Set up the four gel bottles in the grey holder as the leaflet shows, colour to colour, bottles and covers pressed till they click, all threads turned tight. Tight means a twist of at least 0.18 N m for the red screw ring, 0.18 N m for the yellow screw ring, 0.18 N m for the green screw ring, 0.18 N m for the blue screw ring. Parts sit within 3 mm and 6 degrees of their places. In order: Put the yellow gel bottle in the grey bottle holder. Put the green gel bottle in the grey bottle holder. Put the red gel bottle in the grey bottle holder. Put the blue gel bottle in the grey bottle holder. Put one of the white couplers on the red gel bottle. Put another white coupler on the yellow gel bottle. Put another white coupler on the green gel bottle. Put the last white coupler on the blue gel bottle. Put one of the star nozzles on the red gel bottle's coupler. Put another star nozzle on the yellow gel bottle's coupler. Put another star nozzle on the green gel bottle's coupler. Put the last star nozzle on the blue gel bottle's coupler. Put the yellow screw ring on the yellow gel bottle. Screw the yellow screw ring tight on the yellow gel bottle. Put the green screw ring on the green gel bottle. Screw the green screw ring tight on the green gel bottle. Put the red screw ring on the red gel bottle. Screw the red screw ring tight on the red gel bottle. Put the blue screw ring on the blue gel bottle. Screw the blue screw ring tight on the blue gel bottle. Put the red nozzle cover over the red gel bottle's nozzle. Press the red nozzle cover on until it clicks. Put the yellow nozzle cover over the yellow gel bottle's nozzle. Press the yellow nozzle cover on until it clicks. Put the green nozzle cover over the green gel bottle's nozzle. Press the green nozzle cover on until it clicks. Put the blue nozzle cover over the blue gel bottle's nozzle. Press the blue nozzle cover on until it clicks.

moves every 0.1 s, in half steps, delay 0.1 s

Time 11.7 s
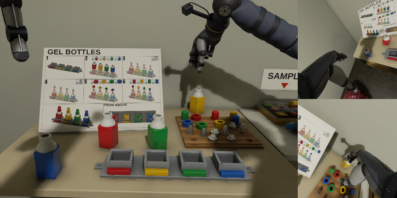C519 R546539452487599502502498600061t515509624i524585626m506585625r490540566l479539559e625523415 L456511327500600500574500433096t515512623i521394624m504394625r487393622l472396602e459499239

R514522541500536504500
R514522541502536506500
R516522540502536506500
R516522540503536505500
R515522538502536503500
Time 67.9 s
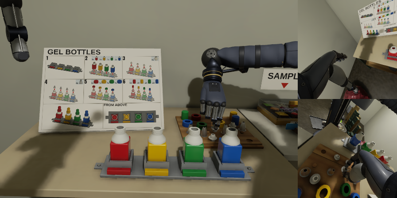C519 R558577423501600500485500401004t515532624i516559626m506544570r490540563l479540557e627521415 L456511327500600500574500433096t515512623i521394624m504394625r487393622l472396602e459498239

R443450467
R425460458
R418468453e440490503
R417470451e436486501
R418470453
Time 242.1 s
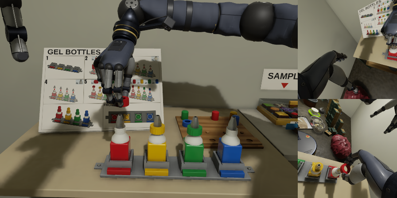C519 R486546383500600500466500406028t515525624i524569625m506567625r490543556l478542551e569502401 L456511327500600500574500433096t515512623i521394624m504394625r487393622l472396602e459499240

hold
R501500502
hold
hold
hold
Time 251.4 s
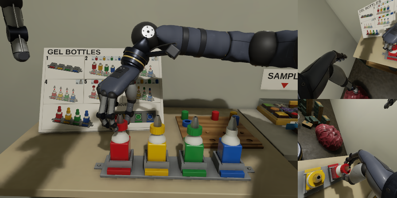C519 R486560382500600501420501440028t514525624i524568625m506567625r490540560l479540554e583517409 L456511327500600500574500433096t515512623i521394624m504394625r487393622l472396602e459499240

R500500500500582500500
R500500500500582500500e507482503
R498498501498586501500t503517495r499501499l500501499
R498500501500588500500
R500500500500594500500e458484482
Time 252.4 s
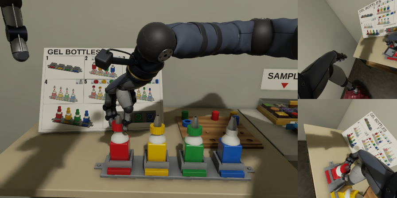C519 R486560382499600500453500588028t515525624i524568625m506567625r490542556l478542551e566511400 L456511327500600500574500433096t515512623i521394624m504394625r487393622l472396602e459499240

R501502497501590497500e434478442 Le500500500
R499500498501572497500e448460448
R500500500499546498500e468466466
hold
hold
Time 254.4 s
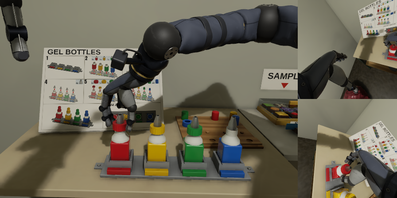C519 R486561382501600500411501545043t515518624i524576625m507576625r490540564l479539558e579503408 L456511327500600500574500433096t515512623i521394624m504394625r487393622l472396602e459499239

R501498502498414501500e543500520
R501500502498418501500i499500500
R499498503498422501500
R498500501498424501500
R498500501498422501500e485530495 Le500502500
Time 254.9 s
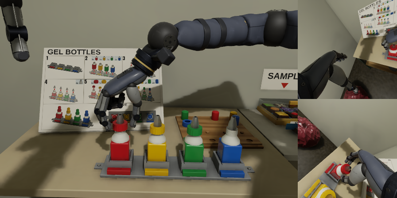C519 R486560382500600500404500471043t515518624i523576625m507576625r490540566l479539559e585507411 L456511327500600500574500433096t515512623i521394624m504394625r487393622l472396602e459498239

R500502500500420500500
R500500500501416502500
R500500500500408500500e433526467
R500500500500402500500
R497500499500400500500
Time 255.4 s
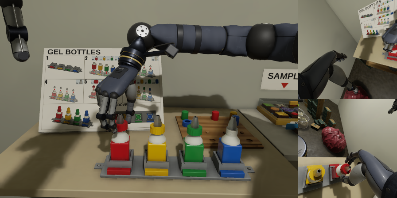C519 R486560383500600500448500415043t515518624i523576625m507576625r490540566l479539559e576514406 L456511327500600500574500433096t515512623i521394624m504394625r487393622l472396602e459499240

R500500500500410500500
R502500499500428500500
R500500500503452501500
R500500500503478501500
hold
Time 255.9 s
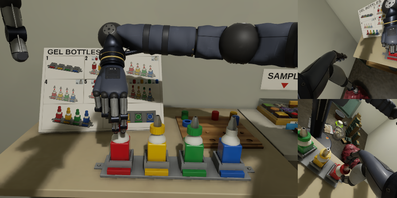C519 R486560382500600500511500401043t515518624i523576625m507576625r490540566l479539559e555514389 L456511327500600500574500433096t515512623i521394624m504394625r487393622l472396602e459499240

hold
hold
Rt500505500i500496500m500495500
hold
Rt500505500i500496500m500495500
R501500502500498500500t500504500i500496500m500495500
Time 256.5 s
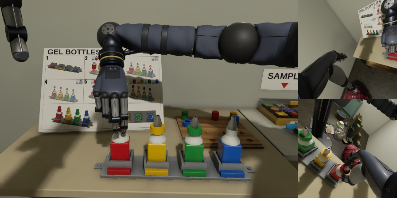C519 R486560382500600500511500401035t515522624i523572625m507571625r490540566l479539559e555514389 L456511327500600500574500433096t515512623i521394624m504394625r487393622l472396602e459499240

Rt500504500i500496500m500495500
Rt500499500i500496500m499500500
Rt500504499i500499500m500498499
R500500500500504500500t500511497i500497499m500495498r500500498l500500499
R500500500500524500500t501518496i499494499m500492498r500500497l501500497e526496529
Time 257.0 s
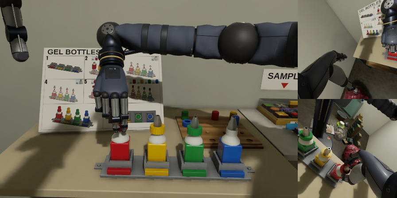C519 R486561382500600500511500401030t515523624i524569625m506569625r490540565l479539559e554514389 L456511327500600500574500433096t515512623i521394624m504394625r487393622l472396602e459499240

R502500499500550500500t501518496i499493498m499492497
R503500501500570500500i499492498m499491497r500500497l501501497
R503500501500582500500m500490497r500500497
R502500499500588500500t503517496l500500498e584494558
R501500497498588501500r500500497l500500498
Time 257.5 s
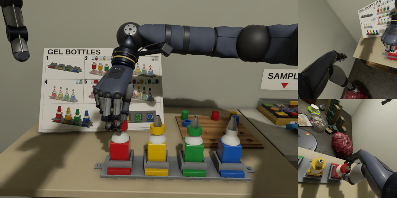C519 R486561383501600501449501414029t514525624i524568625m506568625r490540561l479540555e573514405 L456511327500600500574500433096t515512623i521394624m504394625r487393622l472396602e459499240

R501500497499586503500
R499500498501586502500r500501497l500501498e551460524
R499500498500582500500
R499500498498578501500
R498500501498576501500r499501499l500501499
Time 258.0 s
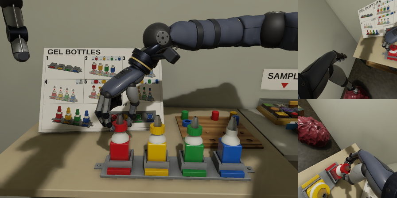C519 R486561382500600501403500475029t515525624i524568625m507568625r490541557l479541552e585504410 L456511327500600500574500433096t515512623i521394624m504394625r487393622l472396602e459499240

R498500501500576500500e494470494
R498500501500578500500
R500500500500586500500t503517496r500501499l500500499
R499500498500594500500
R499500498500600500500e437488464
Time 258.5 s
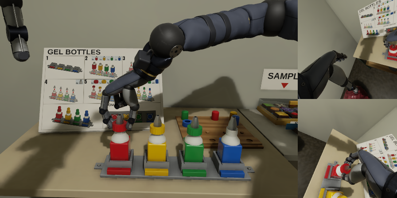C519 R486561382500600500413500549029t515525624i524568625m507568625r490542556l478542551e579498407 L456511327500600500574500433096t515512623i521394624m504394625r487393622l472396602e459499240

R499500498500604500500
R499500498499604498500e419496445
R499500498499604498500
R500500500501602497500
R502502499501600497500e431518437
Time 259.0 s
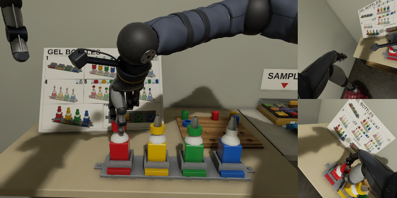C519 R485561382499600500490500599029t515525624i524568625m507568625r490543556l478542551e560498393 L456511327500600500574500433096t515512623i521394624m504394625r487393622l472396602e459499240

R501502497499588498500
R501500497499570498500
R502502499499542498500e477522475
hold
hold
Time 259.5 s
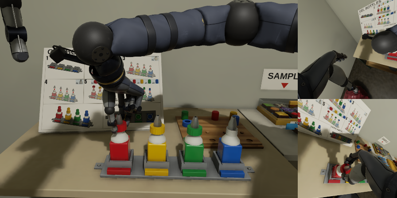C519 R486561382500600500541500591029t515525624i524568625m507568625r490543556l478542551e551503384 L456511327500600500574500433096t515512623i521394624m504394625r487393622l472396602e459499240

Rt504517496
Rt503515496i499493498m499492497
Rt501506499i500497499m500497499
Rt499500500i500501500m500501500
R500500500t499498500i500502500m501502500
R498500501500498500500t500497500i500503500m500503500
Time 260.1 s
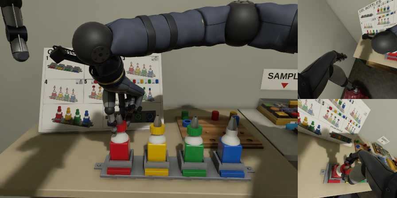C519 R486561382500600500541500591030t516524624i524569625m506569625r490543556l478542551e551503384 L456511327500600500574500433096t515512623i521394624m504394625r487393622l472396602e459499240

R498500501500478500500t500496500i500504500m500504500e508482509
R500498500500454500500t500495500i500504500m500506500r500500503l500499503
R503498501500430500500t500497500i500503500m500504500r500499504e540468541
R503500501500408500500r500498507l501498506
R503498501500398500500
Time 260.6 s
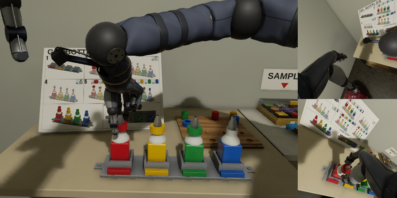C519 R485561382500600500509500600042t515518624i524575625m507576625r490542558l478541553e555498389 L456511327500600500574500433096t515512623i521394624m504394625r487393622l472396602e459499239

R503498501498396501500i500501500r500500503l500500503
R500498500498396501500r500500502l500500502
R500500500500396500500r500500502
R500500500500400500500e573510543
R501500502498404501500r500500502l501500501
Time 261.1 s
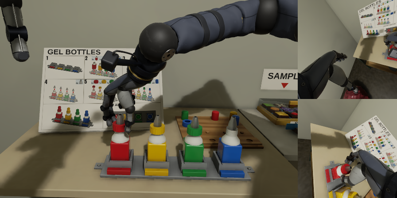C519 R486561382501600501417500556043t515518624i524576625m506576625r490541565l478539558e578498407 L456511327500600500574500433096t515512623i521394624m504394625r487393622l472396602e459499239

R501498502498412501500
R499498503498422501500
R499500503498426501500
R499500503498426501500
R498500501498428501500
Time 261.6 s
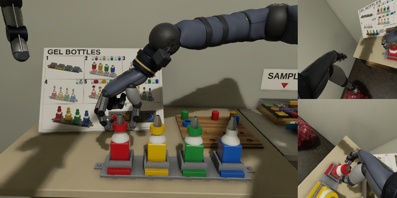C519 R486561382500600500402500481043t515518624i524576625m506576625r490541566l479539559e585505411 L456511327500600500574500433096t515512623i521394624m504394625r487393622l472396602e459499239

R498500501500428500500e479552492
R500502500500420500500
R500502500500410500500
R500500500501402502500
R500500500501398502500e408506442
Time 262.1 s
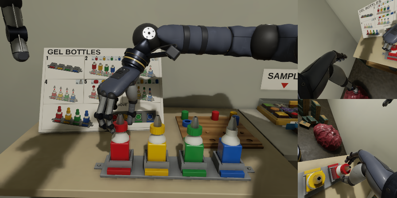C519 R486561383500600500442500419043t515518624i524576625m506576625r490541566l479539559e573516405 L456511327500600500574500433096t515512623i521394624m504394625r487393622l472396602e459499240

R499500498500404500500
R499498498500420500500
R500498500502448499500
R501498502503478501500
R502500503503494501500
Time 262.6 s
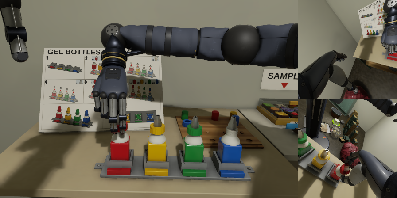C519 R485561382500600499507499400043t515518624i524576625m506576625r490541566l479539559e556514390 L456511327500600500574500433096t515512623i521394624m504394625r487393622l472396602e459499240

hold
R500500500
Rt500505500i500496500m500495500
R500500500
Rt500505500i500496500m500495500
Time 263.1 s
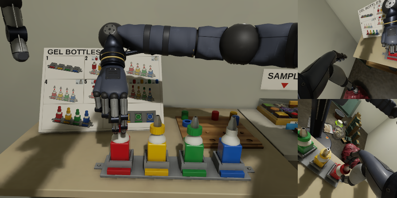C519 R486561382500600500508500400038t515520624i524574625m506573625r490541566l479539559e556514390 L456511327500600500574500433096t515512623i521394624m504394625r487393622l472396602e459499240

Rt500504500i500496500m500495500
R500500500500498500500t500504500i500496500m500495500
Rt500499500i500496500m500499500
Rt500501499i500501500m500499499
Rt500508498i499498499m500496498r500500499
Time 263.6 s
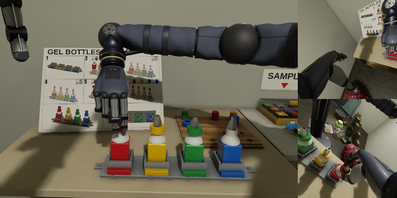C519 R486561382500600500509500400032t515522625i524569625m506569626r490541566l479539559e555514390 L456511327500600500574500433096t515512623i521394624m504394625r487393622l472396602e459499240

R500502500500514500500t501515497i499496499m500493498r500500497l500500497
R502500499500542500500t501516497i499493499m500492498e549504547
R503500501500566500500r500500497
R503500501500582500500t501516496i499492498m499491497r500500497l501501498
R502500499500592500500t502517496l501501498e587498561
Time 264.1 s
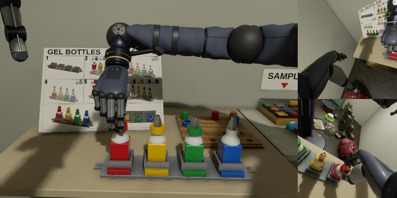C519 R486561382500600501473501404029t515525624i524569625m507569625r490541563l479540556e568516401 L456511327500600500574500433096t515512623i521394624m504394625r487393622l472396602e459498239

R501500497498596501500r500500497l500501498
R501500497498592501500l500500498
R499500498498584501500r500501497l500500498
R499500498501580502500e533452514
R499500498500578500500r500501497l500501498
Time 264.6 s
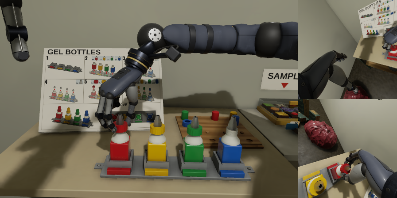C519 R486561382500600500411500455028t514525624i524568625m506568625r490541559l479541553e584508410 L456511327500600500574500433096t515512623i521394624m504394625r487393622l472396602e459499240

R498500501498576501500e506470501
R498500501498578501500
R498500501500582500500t503517496r499501499
R500500500500588500500
R500500500500596500500
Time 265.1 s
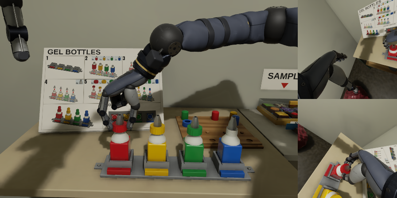C519 R486561382500600500404500527028t514525624i524568625m506568625r490542556l478541551e581502409 L456511327500600500574500433096t515512623i521394624m504394625r487393622l472396602e459499240

R499500498500604500500e430490462
R499500498502610499500
R499502498502610499500e415498441
R499502498499610498500
R500502500499608498500
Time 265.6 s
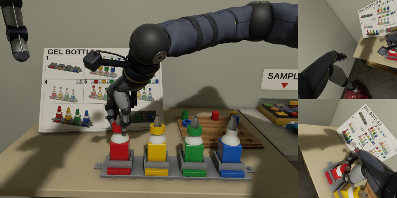C519 R486561382499600500469500595028t514525624i524568625m506568625r490542556l478542551e562502396 L456511327500600500574500433096t515512623i521394624m504394625r487393622l472396602e459499240

R502502499501592497500e438512440
R502502499501572497500e452494448
R502502499499542498500
R499502498499516498500
R500502500t504517496
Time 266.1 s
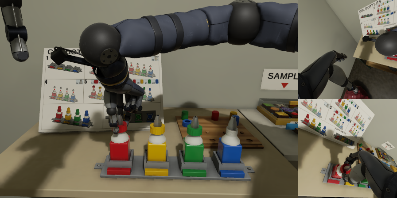C519 R486561382500600501532500595028t514525624i524568625m506568625r490542556l478542551e552503386 L456511327500600500574500433096t515512623i521394624m504394625r487393622l472396602e459499240

hold
Rt503514497i499494499m500494498
Rt501505499i500498500m500498500
Rt499499500i500501500m500501500
Rt499498500i500502500m500502500
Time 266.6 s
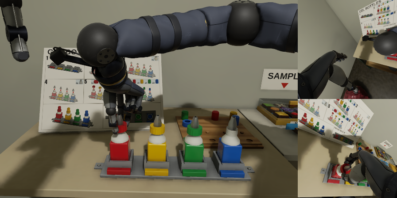C519 R486561382500600500532500595030t515524624i524569625m506569625r490542556l478542551e552503385 L456511327500600500574500433096t515512623i521394624m504394625r487393622l472396602e459499240

R500500500500496500500t499497500i500503500m500503500
R500500500500478500500t500496500i500504500m500504500
R500498500500456500500t500495500i500504500m500505500r500498503l500499503e527482528
R501498502498430501500r500498506
R501498502498412501500t501498500i500502500r500498506l501497504
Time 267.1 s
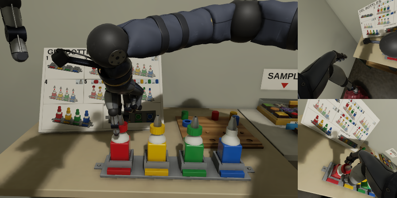C519 R485561382500600500501500600041t514518624i524575625m506575625r490541559l478541553e557500391 L456511327500600500574500433096t515512623i521394624m504394625r487393622l472396602e459498239

R503500501500404500500r500500503l501499504e567482557
R502500499500400500500r500500502l501499504
R502498499500400500500r500500502l500501503e573494551
R500498500498400501500r500500502l500500502
R501500502498400501500r500500502
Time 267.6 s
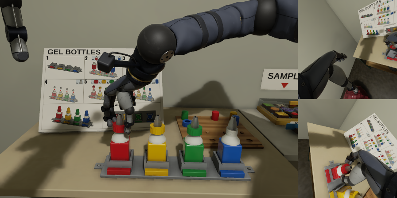C519 R486561382501600500420500560043t515518624i524576625m506576625r490540564l478539559e576498405 L456511327500600500574500433096t515512623i521394624m504394625r487393622l472396602e459499240

R501500502498402501500r500500502e553504528
R501500502498412501500
R498498501498422501500
R498500501498428501500
R499498503498430501500
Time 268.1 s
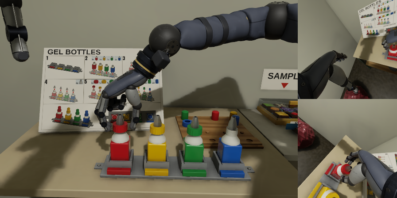C519 R486561382500600500401500484043t515518624i524576625m506576625r490540566l478539559e585502410 L456511327500600500574500433096t515512623i521394624m504394625r487393622l472396602e459499240

R499500503500428500500e490562499
R500500500501424502500e475582490
R500502500500414500500
R501502502500406500500
R500500500501402502500
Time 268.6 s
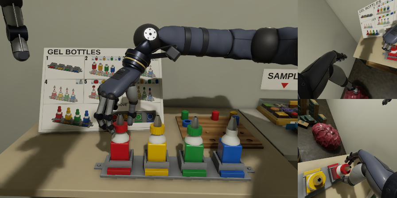C519 R486561383500600500439500420043t515518624i524576625m506576625r490540566l478539559e576517406 L456511327500600500574500433096t515512623i521394624m504394625r487393622l472396602e459499240

R499500498501406502500
R499500498500422500500e423484443
R500498500502444499500
R501498502503470501500
R501500502
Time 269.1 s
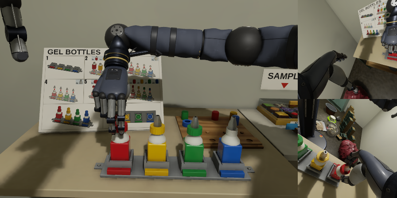C519 R486561382500600499497499400043t515518624i524576625m506576625r490540566l478539559e559516394 L456511327500600500574500433096t515512623i521394624m504394625r487393622l472396602e459499240

hold
hold
Rt500505500i500495500m500495500
hold
Rt500505500i500495500m500495500
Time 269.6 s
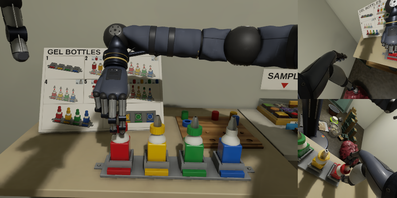C519 R486561382500600500497500400036t515521624i524572625m506572625r490540566l478539559e559516394 L456511327500600500574500433096t515512623i521394624m504394625r487393622l472396602e459499240

R500500500500498500500t500504500i500495500m501495500
Rt500504500i500495500m501495500
R500500500t500499500i499500500m500495500
Rt500504499i499499499m500499499
R501500502500504500500t501512497i499496499m500497498r500501498l501500499
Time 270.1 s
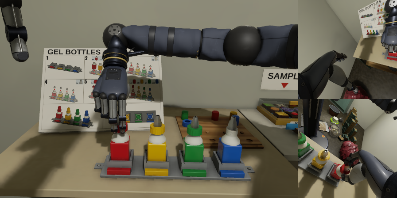C519 R486561382500600500498500400031t515522625i523569625m506567626r490540566l478539559e559515393 L456511327500600500574500433096t515512623i521394624m504394625r487393622l472396602e459499240

R500500500500526500500t501518496i499493499m500495498r500500497l501500497
R502500499500552500500t501513497r500500497e559504548
R503500501500574500500t501511498r500500497l501500497
R502500499500586500500t502512497r500500497
R501500497500592500500t502514497i499492498m499493497r500500497l501501498
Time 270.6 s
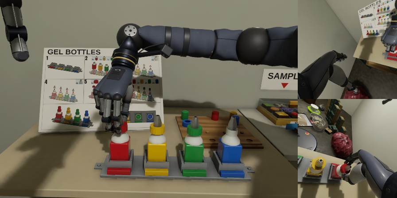C519 R486561382500600501449501414029t514524624i523569626m507568625r490540561l479539555e573517404 L456511327500600500574500433096t515512623i521394624m504394625r487393622l472396602e459498239

R501500497500590500500t502516496i499492498m499492497r500500497l500500498e567474538
R499500498498586501500t503517496i499491498l500500498
R500500500498582501500r500501497l500500498
R500500500500578500500l500501498
R500500500500578500500e503472501
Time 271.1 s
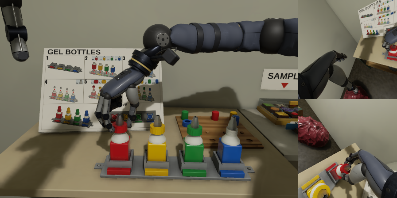C519 R486561382500600500403500476028t515524624i523568625m506567625r490541557l479540552e585508411 L456511327500600500574500433096t515512623i521394624m504394625r487393622l472396602e459499240

R498500501500578500500
R498500501500584500500r500501499l500501499
R500500500500588500500
R500500500500594500500
R501500497500602500500r499502499l500501500
